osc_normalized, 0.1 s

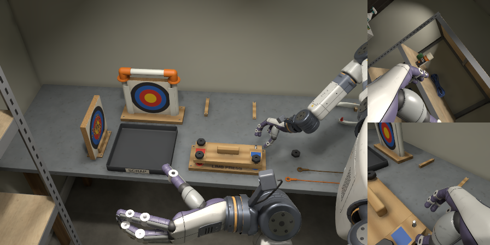R 413 -390 917, 40 32 -86, 63 -78 0, 54, tips 15 12 124, 24 81 126, 6 82 126, -10 40 66, -21 39 59. L 498 404 1553, 96 -26 9, -26 -97 0, 96, tips 15 12 123, 21 -106 124, 4 -106 125, -13 -107 122, -28 -104 102. Base. Camera 279 735 2091, 28 -66 -70, -93 -36 -4

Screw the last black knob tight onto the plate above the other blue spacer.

[-0.127, -0.038, -0.028, -0.030, 0.044, 0.025, -0.13, 0.000, 0.000, 0.000, 0.000, 0.000, 0.000, 0.000, 0.000, 0.000, 0.000, 0.000, 0.000, 0.000, 0.000, 0.000, 0.000, 0.000, 0.000, 0.000, 0.000, 0.000, -1.00, 0.000, 0.000, 0.000, 0.000, 0.000, 0.000, 0.000, 0.000, 0.000, 0.000, 0.000, 0.000, 0.000, 0.000, 0.000, 0.000, 0.000, 0.000]
